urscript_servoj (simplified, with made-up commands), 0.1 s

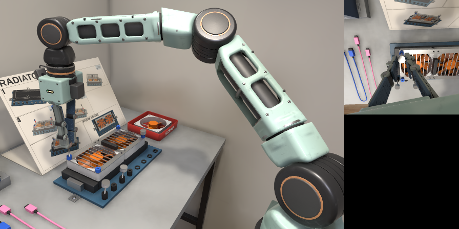R joints 21 52 62 71 -45 82 -167, 611 116 136, 0 0 -100, 40 -92 0, 19. Torso joints 235. Base. Camera 54 441 505, 51 -75 -42, -80 -59 9
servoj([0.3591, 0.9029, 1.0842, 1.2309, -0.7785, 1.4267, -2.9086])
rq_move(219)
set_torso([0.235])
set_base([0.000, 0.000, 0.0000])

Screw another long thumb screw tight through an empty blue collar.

servoj([0.3614, 0.9067, 1.0807, 1.2420, -0.7812, 1.4135, -2.9049])
rq_move(233)
